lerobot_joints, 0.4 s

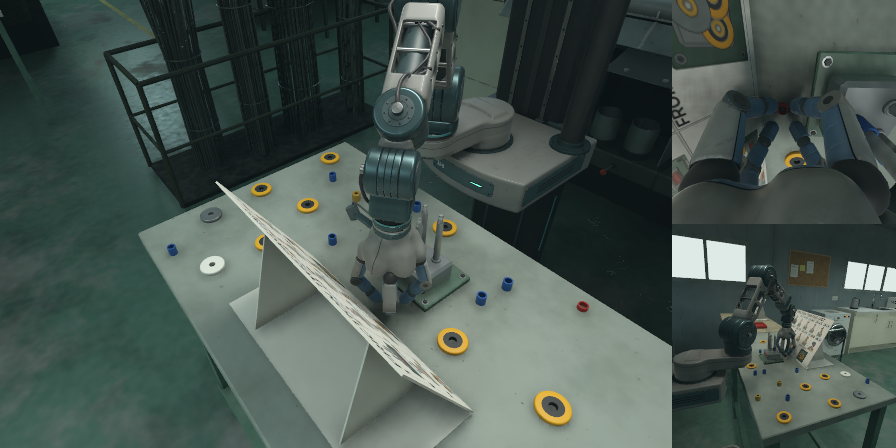R joints 4 -39 26 106 0 48 -101, 541 213 883, 0 1 -100, -72 69 0, 29, tips 0 -24 157, 24 0 157, 0 24 157, -24 0 157. Torso joints 577. Base. Camera 894 598 1503, -41 -64 -65, -80 59 -6
{"j1.pos": 3.5, "j2.pos": -38.6, "j3.pos": 26.1, "j4.pos": 105.8, "j5.pos": -0.4, "j6.pos": 47.8, "j7.pos": -100.9, "grip.pos": 18, "thumb_x.pos": 0.0, "thumb_y.pos": -24.4, "thumb_z.pos": 157.3, "index_x.pos": 24.1, "index_y.pos": 0.0, "index_z.pos": 157.0, "middle_x.pos": 0.0, "middle_y.pos": 24.1, "middle_z.pos": 157.1, "ring_x.pos": -24.3, "ring_y.pos": 0.0, "ring_z.pos": 157.4, "t1.pos": 577.4, "forward.pos": 0.0, "left.pos": 0.0, "turn_left.pos": 0.0}

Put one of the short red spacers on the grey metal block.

{"j1.pos": 3.7, "j2.pos": -38.5, "j3.pos": 28.0, "j4.pos": 106.0, "j5.pos": -0.4, "j6.pos": 45.6, "j7.pos": -101.3, "grip.pos": 13, "thumb_x.pos": 0.0, "thumb_y.pos": -19.4, "thumb_z.pos": 157.3, "index_x.pos": 20.1, "index_y.pos": 0.0, "index_z.pos": 157.0, "middle_x.pos": 0.0, "middle_y.pos": 20.1, "middle_z.pos": 157.1, "ring_x.pos": -19.3, "ring_y.pos": 0.0, "ring_z.pos": 157.4, "t1.pos": 577.4, "forward.pos": 0.1, "left.pos": 0.0, "turn_left.pos": 0.0}
